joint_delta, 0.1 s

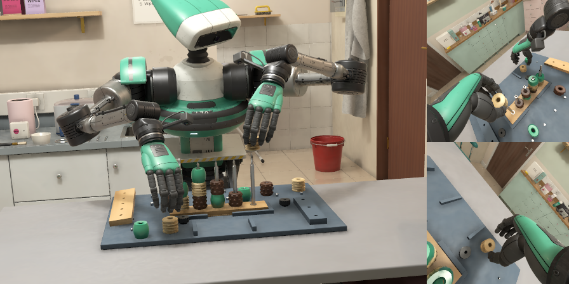R joints 84 32 -63 78 58 -69 22, 675 -117 85, -1 -1 -100, 94 34 -1, 46, tips 15 16 125, 21 77 126, 4 77 126, -12 78 122, -28 80 109. L joints 104 48 -76 101 85 -68 39, 565 88 199, -10 -22 -97, -94 35 1, 29, tips 15 -24 125, 21 -68 126, 4 -69 125, -13 -63 121, -28 -65 110. Torso joints 189. Base. Camera 1998 -119 490, -98 8 -20, 9 99 -5

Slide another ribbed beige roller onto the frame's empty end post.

R485501496497489518500501t500500500i500499500m500500500l500499500 L499499499505496500513496t500497500i500502500m500501500r500500500l500499500 B500500500
